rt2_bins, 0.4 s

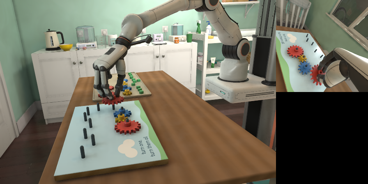R 786 296 86, 0 1 -100, 87 49 1, 13, tips 22 49 176, 33 83 178, 8 83 178, -15 61 79, -31 59 72. Base. Camera 813 1089 348, -15 -94 -31, -98 18 -5

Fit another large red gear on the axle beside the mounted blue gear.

0 127 128 115 128 128 128 254 128 128 128 128 128 128 128 128 128 128 128 128 128 128 128 128 128 128
